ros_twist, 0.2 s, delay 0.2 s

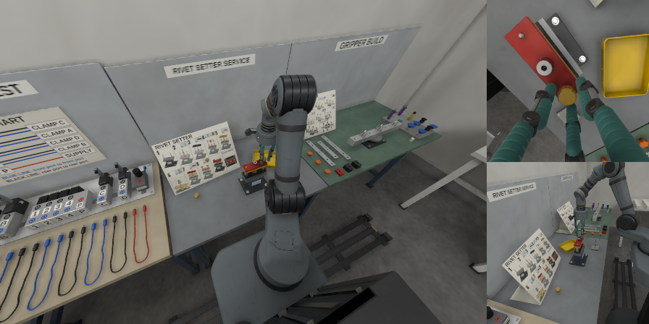R 490 -186 196, 1 0 -100, 99 10 1, 35. Camera 12 138 822, 60 -26 -75, -40 -92 0

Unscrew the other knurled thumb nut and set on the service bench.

twist: {linear: {x: 0.000, y: 0.000, z: 0.000}, angular: {x: 0.02, y: -0.01, z: -2.22}}
gripper: {position: 0.036}
